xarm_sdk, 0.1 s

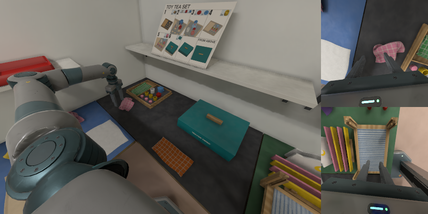R 393 -389 982, 0 3 -100, -98 21 1, 36. L 430 705 847, -1 1 -100, 93 36 -1, 71. Base. Head 38 42. Camera 119 52 1378, 58 46 -67, 62 -79 0
right.set_servo_cartesian([392.8, -388.8, 981.6, 179.5, 1.5, -102.2])
right.set_gripper_position(238)
left.set_servo_cartesian([430.3, 704.5, 846.9, -179.6, -0.9, 111.2])
left.set_gripper_position(473)
base.move(0.0, 0.0, 0.0)
head.move(38.0, 42.1)

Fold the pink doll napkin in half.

right.set_servo_cartesian([392.7, -388.9, 981.6, 179.5, 1.6, -102.2])
left.set_servo_cartesian([449.6, 704.2, 846.7, -179.8, -1.0, 111.2])
base.move(-14.5, 0.0, 0.0)
head.move(37.9, 42.1)
